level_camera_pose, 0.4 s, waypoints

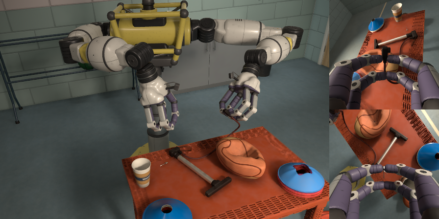R -13 683 1045, 29 96 -2, -28 7 -96, 1, tips 30 -14 209, 29 12 209, -29 9 208, -29 -9 208. L 294 726 1147, -41 67 -62, -50 40 77, 10, tips 30 19 211, 29 -16 210, -29 -1 207, -29 17 208. Camera 1639, -2 50 87, 100 4 0
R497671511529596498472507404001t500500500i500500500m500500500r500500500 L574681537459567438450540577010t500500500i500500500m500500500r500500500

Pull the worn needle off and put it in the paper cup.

R473677490510597477491478403000t500520486i500470480m500473481r500528481 L574682537459567438450540577000t499476485i501533478m500526480r500471482
